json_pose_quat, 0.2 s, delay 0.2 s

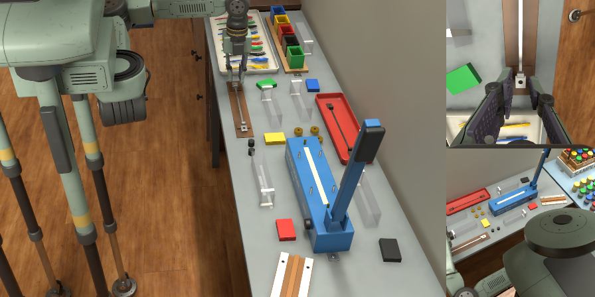R 553 317 54, 0 0 -100, -100 2 0, 22. Base. Camera 354 -1019 921, 9 75 -66, 99 -11 1
{"arm": {"position": [0.553, 0.317, 0.054], "rotation": [0.001, 0.700, -0.714, 0.000], "gripper": 0.022}, "base": [0.000, 0.000, 0.000]}

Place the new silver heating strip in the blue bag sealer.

{"arm": {"position": [0.554, 0.315, 0.052], "rotation": [0.000, 0.700, -0.714, 0.000]}}
